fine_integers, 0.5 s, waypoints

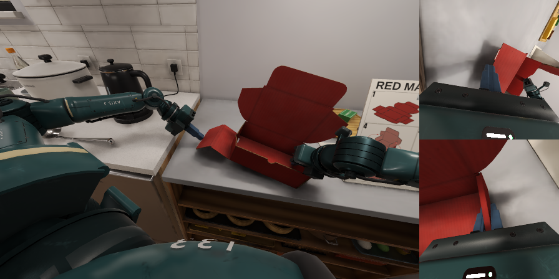R 513 -42 905, 55 24 -80, 17 -97 -18, 9. L 437 299 926, 33 -63 -70, 32 -63 71, 0. Base. Head 32 40. Camera 101 45 1262, 65 41 -64, 53 -85 0
51274,-4203,90457,-27794,-1584,-8715,892,43742,29867,92571,22983,5575,2456,0,0,0,0,5590,6991

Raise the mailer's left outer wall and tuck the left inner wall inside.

51186,-3729,89860,-29029,-2432,-9639,447,44391,26657,95080,23083,4368,1980,46,-6,3,1,5590,6992
